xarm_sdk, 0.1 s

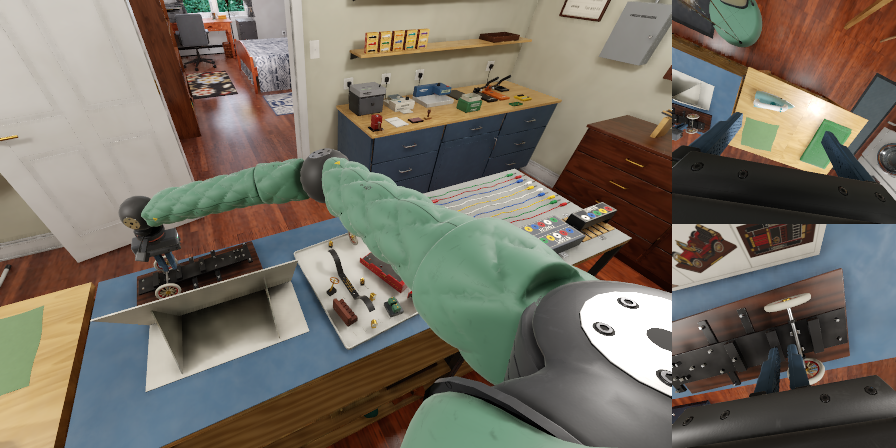R 896 52 99, 1 0 -100, 18 98 0, 12. L 470 651 655, 0 0 -100, 0 100 0, 110. Base. Head -34 41. Camera 133 -38 789, 62 -42 -66, -56 -83 1
right.set_servo_cartesian([896.1, 51.7, 98.7, 179.9, 0.5, 169.7])
right.set_gripper_position(96)
left.set_servo_cartesian([470.0, 651.3, 655.1, -179.8, -0.1, -180.0])
left.set_gripper_position(850)
base.move(0.0, 0.0, 0.0)
head.move(-33.8, 41.3)

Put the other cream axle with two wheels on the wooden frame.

right.set_servo_cartesian([882.1, -5.9, 106.2, 179.9, 0.5, 162.2])
right.set_gripper_position(158)
left.set_servo_cartesian([469.5, 650.1, 655.8, -179.9, -0.2, -180.0])
base.move(-0.2, 0.2, 0.0)
